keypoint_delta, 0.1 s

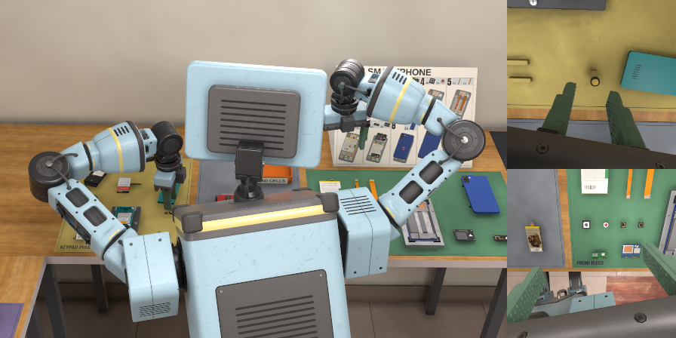R 244 1126 1525, 0 100 0, 97 0 24, 110. L -201 1321 1530, 0 100 0, 19 0 98, 36. Base. Camera 1370, 1 62 79, 100 -2 0

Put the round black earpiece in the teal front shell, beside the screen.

R500500500 L507514503500500499499500499 B500500500
